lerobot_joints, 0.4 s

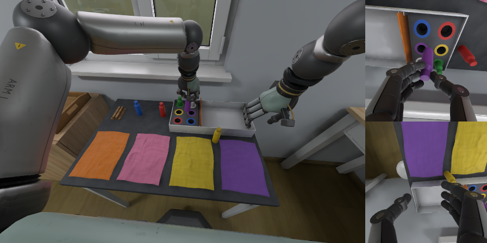R joints 149 45 -130 125 -70 25 73, 468 -248 231, 17 0 -98, 1 100 0, 62, tips 0 -41 145, 23 39 146, 0 39 146, -23 39 146. L joints 116 10 -110 83 -71 7 73, 654 20 182, 37 -1 -93, 1 100 -1, 16, tips 0 16 144, 23 -10 145, 0 -18 147, -23 -11 145. Torso joints 607. Base. Head 5 48. Camera 133 5 571, 66 6 -75, 9 -100 0
{"right_j1.pos": 148.9, "right_j2.pos": 45.4, "right_j3.pos": -130.1, "right_j4.pos": 125.1, "right_j5.pos": -69.6, "right_j6.pos": 25.0, "right_j7.pos": 72.8, "right_grip.pos": 49, "right_thumb_x.pos": 0.0, "right_thumb_y.pos": -40.6, "right_thumb_z.pos": 144.7, "right_index_x.pos": 23.0, "right_index_y.pos": 39.4, "right_index_z.pos": 146.4, "right_middle_x.pos": 0.0, "right_middle_y.pos": 39.5, "right_middle_z.pos": 146.4, "right_ring_x.pos": -23.0, "right_ring_y.pos": 39.5, "right_ring_z.pos": 146.4, "left_j1.pos": 115.9, "left_j2.pos": 9.8, "left_j3.pos": -109.7, "left_j4.pos": 82.5, "left_j5.pos": -70.9, "left_j6.pos": 6.8, "left_j7.pos": 72.9, "left_grip.pos": 13, "left_thumb_x.pos": 0.0, "left_thumb_y.pos": 15.7, "left_thumb_z.pos": 143.9, "left_index_x.pos": 23.0, "left_index_y.pos": -9.9, "left_index_z.pos": 144.9, "left_middle_x.pos": 0.0, "left_middle_y.pos": -18.2, "left_middle_z.pos": 146.9, "left_ring_x.pos": -23.0, "left_ring_y.pos": -10.8, "left_ring_z.pos": 144.9, "t1.pos": 606.7, "forward.pos": 0.0, "left.pos": 0.0, "turn_left.pos": 0.0, "pan.pos": 4.9, "tilt.pos": 48.0}

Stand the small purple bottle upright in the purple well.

{"right_j1.pos": 149.0, "right_j2.pos": 45.5, "right_j3.pos": -130.1, "right_j4.pos": 125.2, "right_j5.pos": -69.6, "right_j6.pos": 25.0, "right_j7.pos": 72.8, "right_grip.pos": 50, "right_thumb_x.pos": 0.0, "right_thumb_y.pos": -41.0, "right_thumb_z.pos": 144.6, "right_index_x.pos": 23.0, "right_index_y.pos": 39.8, "right_index_z.pos": 146.4, "right_middle_x.pos": 0.0, "right_middle_y.pos": 39.8, "right_middle_z.pos": 146.4, "right_ring_x.pos": -23.0, "right_ring_y.pos": 39.8, "right_ring_z.pos": 146.4, "left_j1.pos": 113.7, "left_j2.pos": 6.6, "left_j3.pos": -110.5, "left_j4.pos": 78.1, "left_j5.pos": -69.0, "left_j6.pos": 6.1, "left_j7.pos": 71.8, "left_grip.pos": 1, "left_thumb_x.pos": 0.0, "left_thumb_y.pos": 9.2, "left_thumb_z.pos": 141.4, "left_index_x.pos": 23.0, "left_index_y.pos": -9.8, "left_index_z.pos": 144.9, "left_middle_x.pos": 0.0, "left_middle_y.pos": -9.3, "left_middle_z.pos": 144.0, "left_ring_x.pos": -23.0, "left_ring_y.pos": -11.0, "left_ring_z.pos": 144.6, "t1.pos": 606.6, "forward.pos": 0.0, "left.pos": 0.0, "turn_left.pos": 0.0, "pan.pos": 4.9, "tilt.pos": 48.0}
